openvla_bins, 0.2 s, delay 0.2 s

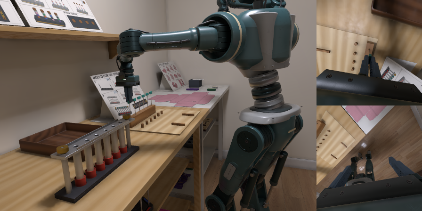R 375 -381 1347, 5 97 23, 80 -18 58, 110. L -146 -28 1170, 6 97 23, -92 -4 40, 7. Base. Camera 377, -5 -97 -23

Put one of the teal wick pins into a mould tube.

128 128 128 128 128 128 255 127 102 120 128 128 128 0 128 128 128
